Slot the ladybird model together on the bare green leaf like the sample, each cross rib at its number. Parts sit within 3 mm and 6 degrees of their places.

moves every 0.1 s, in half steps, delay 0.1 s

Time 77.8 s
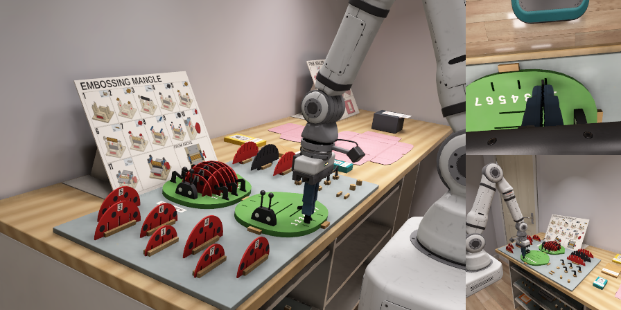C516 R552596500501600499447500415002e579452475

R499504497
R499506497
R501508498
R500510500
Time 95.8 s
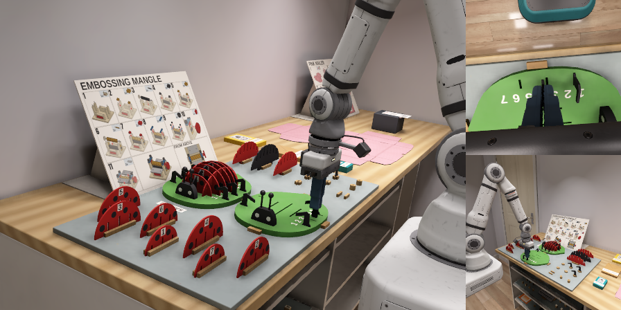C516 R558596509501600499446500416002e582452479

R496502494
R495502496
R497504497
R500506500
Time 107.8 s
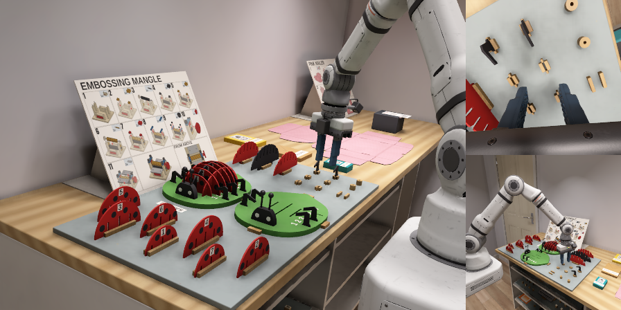C516 R577590581500600499565499424039e593470513

R553508552500464500500
R536508535502476501500
R522510521503484499500
hold
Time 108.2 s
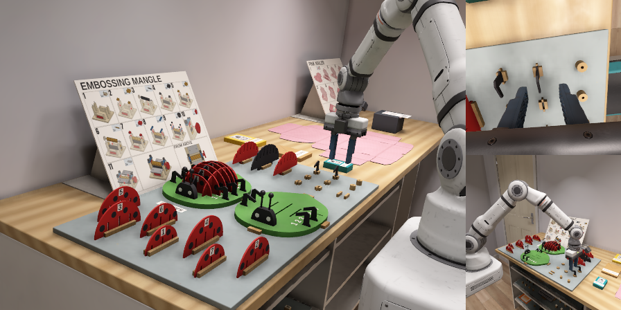C516 R589592592500600498583499444039e599475520

hold
R500498500500500500500
hold
R500500500
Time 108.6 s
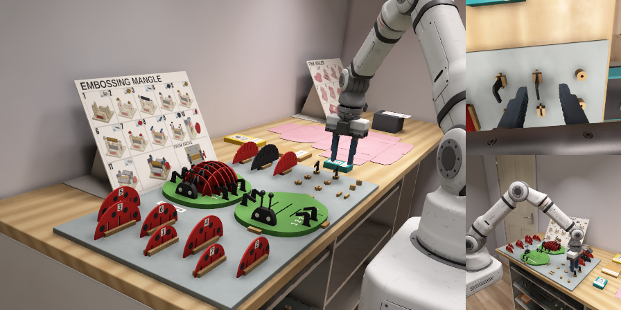C516 R590592593501600499585499447039e599476520

R498502499500500500480
R495508502
R492516505
R489528507
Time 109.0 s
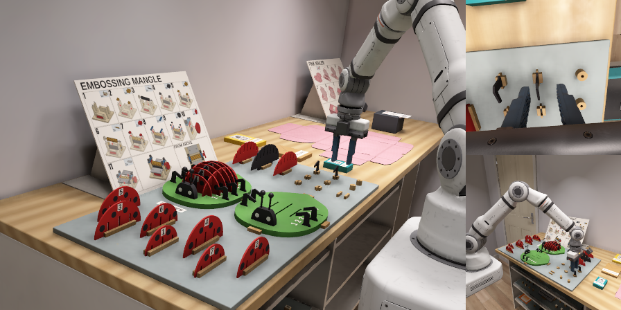C516 R589593593500600499585499447029e599477521

R492534505
R495530502
R497520501500500500481
R500512500
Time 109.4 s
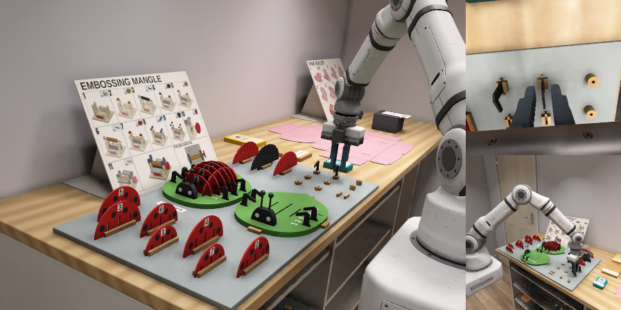C516 R588599594501600499585499447019e598480524

hold
hold
hold
hold
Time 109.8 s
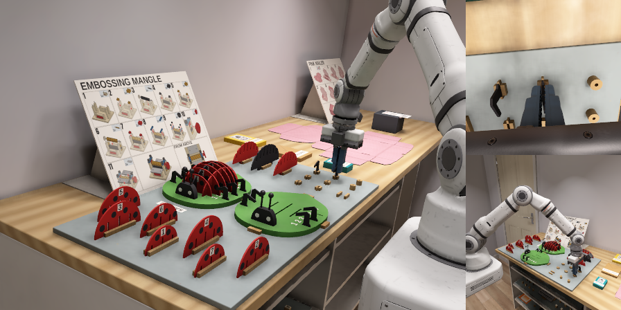C516 R588601594501600499585499447003e598481525

R500500500
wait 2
R500490500
R499478497
R495472485500508500500
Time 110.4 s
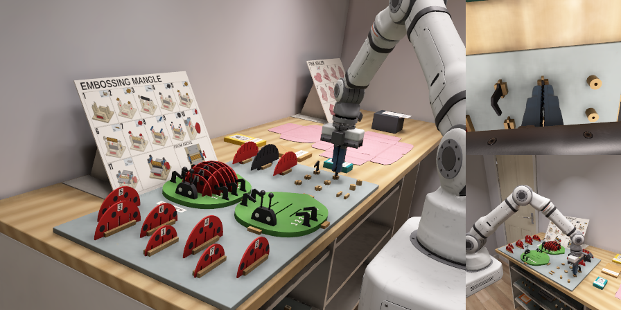C516 R588599594501600499585499447002e598481524

R490474469500520500500
R482480444500534500500
R477486425499544502500
R472492410499550502500
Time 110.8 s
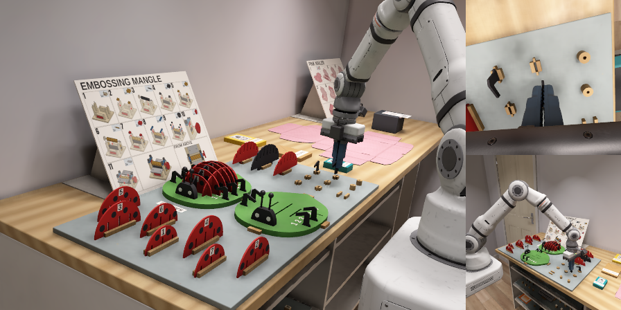C516 R585595586500600499574499433002e597475519

R469494405500554500500
R470498403500556500500
R470498403500556500500
R469500405500556500500
